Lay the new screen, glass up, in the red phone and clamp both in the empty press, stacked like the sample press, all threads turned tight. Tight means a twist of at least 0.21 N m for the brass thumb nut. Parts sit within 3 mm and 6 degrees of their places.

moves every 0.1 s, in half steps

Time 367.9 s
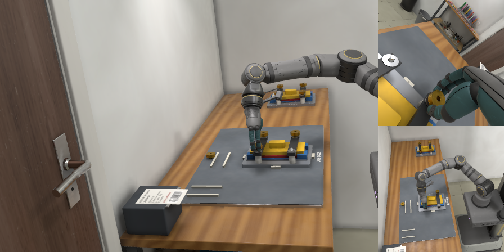C518 R535622565500600501463501407022t512522604i520556605m506557605e619578602

R499502503498644501500
R499502503498644501500
R501504502499642503500
R500506500499640503500
R501508502500638500500e493372279
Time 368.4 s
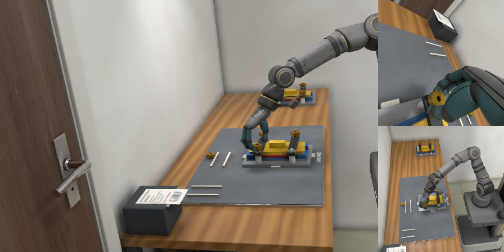C518 R535622565501600501403501475022t512522604i520556605m506557605e633551584

R501504502500638500500e478414294
R502500504501638502500
R499490503502636506500
R498490505502638506500
R497490503504640505500t503511497i499493498
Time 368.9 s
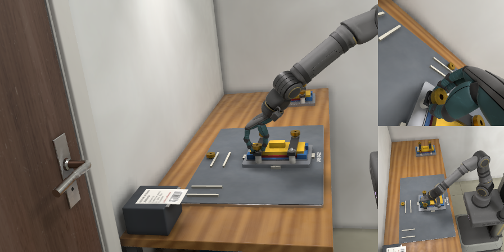C518 R535624565502600499421502561018t512524604i520555605m506555604e627541557

R497490503503642503500
R497492503503644503500e396550521
R499492503503642501500e390562517
R499494503504642500500
R501494502502642499500
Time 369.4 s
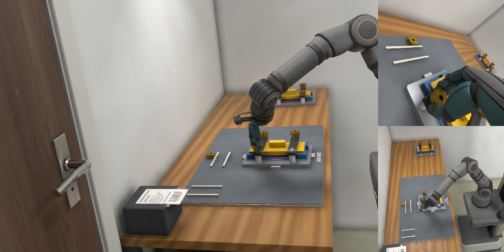C518 R535623565500600499493501600019t511523604i520554605m506555605e608550560

R501494502502642499500
R503494503501632497500t504513497i499494498m499495498
R503494503501616497500e435564484
R503494501501582497500
hold
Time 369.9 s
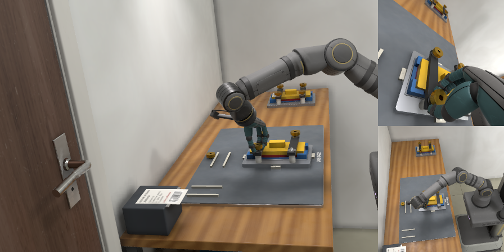C518 R534623565500600500572500570019t512523604i520554605m505555605e593563558

hold
hold
hold
hold
Rt502508498i499496499m500497499
R503494501500498500500t500501500i500499500m500499500e504494490
